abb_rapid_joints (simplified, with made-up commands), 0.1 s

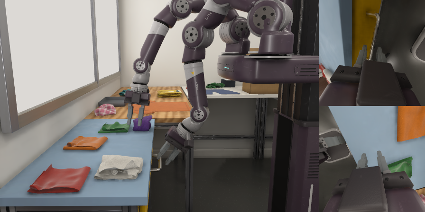R joints -16 37 56 60 24 18 -91, 484 -39 869, 14 17 -98, 99 -10 13, 32. L joints -37 55 72 62 23 -45 -76, 369 31 745, 58 -10 -81, -81 -1 -58, 30. Torso joints 808. Base. Camera 376 994 1136, 1 -98 -19, -100 -1 -1
T_ROB_R: MoveAbsJ [-16.0,37.4,56.0,59.7,24.0,17.5,-91.0], v10, fine, tool0;
T_ROB_R: g_MoveTo 31.7;
T_ROB_L: MoveAbsJ [-37.5,55.0,72.4,62.4,23.2,-45.1,-75.6], v10, fine, tool0;
T_ROB_L: g_MoveTo 29.6;
Set_torso [808.0];
Set_base [0.0,0.0,0.0];

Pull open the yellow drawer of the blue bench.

T_ROB_L: MoveAbsJ [-37.0,54.9,72.4,62.5,22.7,-45.2,-75.7], v20, fine, tool0;
Set_base [-0.1,0.0,0.0];
